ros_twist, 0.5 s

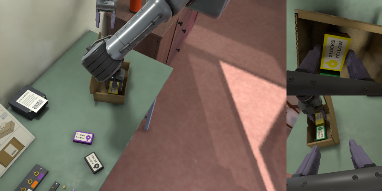R 426 115 991, -34 66 -67, 91 40 -7, 64. L 242 311 826, 0 0 -100, 91 41 0, 58. Base. Camera -156 937 1830, 20 -54 -82, -87 -49 11

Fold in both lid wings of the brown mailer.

right_twist: {linear: {x: 0.000, y: 0.000, z: 0.000}, angular: {x: 0.00, y: 0.00, z: 0.00}}
right_gripper: {position: 0.064}
left_twist: {linear: {x: -0.014, y: 0.040, z: 0.178}, angular: {x: -0.07, y: -0.02, z: 0.00}}
left_gripper: {position: 0.058}
cmd_vel: {linear: {x: 0.000, y: 0.000}, angular: {z: 0.000}}
